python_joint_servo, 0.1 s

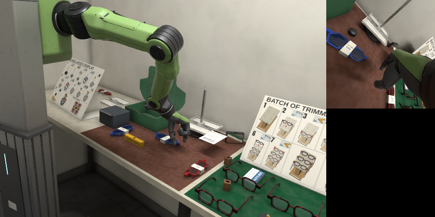R joints -59 84 114 -52 97, 271 -503 63, -15 -24 -96, 89 -45 -3, 24, tips 14 20 124, 15 74 125, 6 43 74, -10 41 66. Torso joints 787. Base. Camera -700 -868 578, 85 40 -34, 44 -89 7
arm.servo_j([-1.029, 1.465, 1.984, -0.899, 1.695])
arm.gripper.move(0.024)
arm.move_thumb(0.014, 0.020, 0.124)
arm.move_index(0.015, 0.074, 0.125)
arm.move_middle(0.006, 0.043, 0.074)
arm.move_ring(-0.010, 0.041, 0.066)
torso.move(0.787)
base.move(0.000, 0.000, 0.000)

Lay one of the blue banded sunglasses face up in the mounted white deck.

arm.servo_j([-1.036, 1.474, 1.988, -0.903, 1.706])
arm.move_thumb(0.015, 0.020, 0.124)
base.move(0.000, 0.000, 0.075)
